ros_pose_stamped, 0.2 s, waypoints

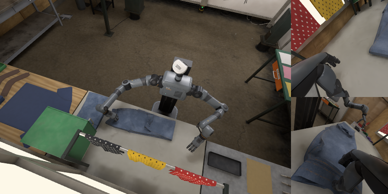R 487 -524 840, 0 1 -100, 0 100 1, 40, tips 17 19 123, 26 74 124, 6 78 124, -15 75 121. L 530 294 939, -1 -1 -100, -90 43 1, 96, tips 17 13 122, 29 -106 123, 6 -107 125, -18 -108 121. Base. Camera 983 -88 2290, -50 -12 -86, -30 95 5
right_pose: {position: {x: 0.4873, y: -0.5237, z: 0.8403}, orientation: {x: -0.002, y: -1.000, z: -0.005, w: 0.001}}
right_gripper: {position: 0.0403}
right_thumb: {thumb_x: 0.0166, thumb_y: 0.0190, thumb_z: 0.1233}
right_index: {index_x: 0.0260, index_y: 0.0735, index_z: 0.1244}
right_middle: {middle_x: 0.0056, middle_y: 0.0782, middle_z: 0.1242}
right_ring: {ring_x: -0.0151, ring_y: 0.0750, ring_z: 0.1211}
left_pose: {position: {x: 0.5301, y: 0.2940, z: 0.9395}, orientation: {x: 0.532, y: -0.846, z: 0.001, w: 0.008}}
left_gripper: {position: 0.0960}
left_thumb: {thumb_x: 0.0167, thumb_y: 0.0133, thumb_z: 0.1217}
left_index: {index_x: 0.0291, index_y: -0.1061, index_z: 0.1234}
left_middle: {middle_x: 0.0056, middle_y: -0.1067, middle_z: 0.1248}
left_ring: {ring_x: -0.0180, ring_y: -0.1075, ring_z: 0.1211}
base: {forward: 0.0000, left: 0.0000, turn_left: 0.000}

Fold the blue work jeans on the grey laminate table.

right_pose: {position: {x: 0.4871, y: -0.5214, z: 0.8362}, orientation: {x: -0.003, y: -1.000, z: -0.008, w: 0.002}}
right_gripper: {position: 0.0000}
right_thumb: {thumb_x: 0.0206, thumb_y: 0.0580, thumb_z: 0.1093}
right_index: {index_x: 0.0240, index_y: 0.0515, index_z: 0.1184}
right_middle: {middle_x: 0.0056, middle_y: 0.0662, middle_z: 0.1212}
right_ring: {ring_x: -0.0151, ring_y: 0.0710, ring_z: 0.1211}
left_pose: {position: {x: 0.5305, y: 0.2932, z: 0.9390}, orientation: {x: 0.532, y: -0.846, z: 0.000, w: 0.009}}
left_thumb: {thumb_x: 0.0168, thumb_y: 0.0133, thumb_z: 0.1219}
left_index: {index_x: 0.0287, index_y: -0.1063, index_z: 0.1237}
left_middle: {middle_x: 0.0056, middle_y: -0.1069, middle_z: 0.1248}
left_ring: {ring_x: -0.0184, ring_y: -0.1075, ring_z: 0.1212}
